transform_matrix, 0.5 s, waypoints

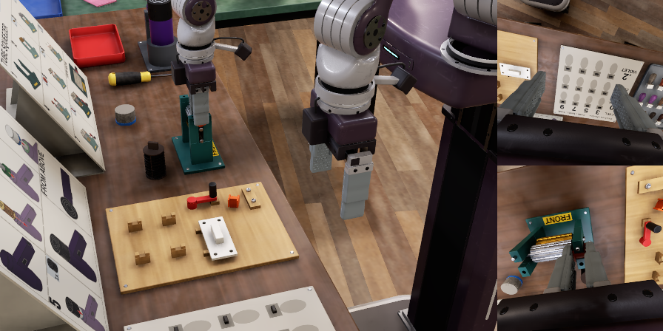R 436 -127 110, 0 0 -100, 0 100 0, 18. L 356 331 250, 0 0 -100, 0 100 0, 94. Base. Camera 664 967 767, -23 -79 -57, -96 29 0
right matrix: -1.000 0.002 -0.001 0.436 0.002 1.000 -0.004 -0.127 0.001 -0.004 -1.000 0.110; gripper: 0.018
left matrix: -1.000 0.000 -0.002 0.356 0.000 1.000 -0.004 0.331 0.002 -0.004 -1.000 0.250; gripper: 0.094
base: 0.000 0.000 0.000

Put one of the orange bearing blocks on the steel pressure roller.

right matrix: -1.000 -0.005 0.000 0.436 -0.005 1.000 -0.005 -0.126 0.000 -0.005 -1.000 0.110; gripper: 0.029
left matrix: -1.000 0.000 -0.002 0.356 0.000 1.000 0.000 0.332 0.002 0.000 -1.000 0.250
base: 0.001 0.001 -0.001
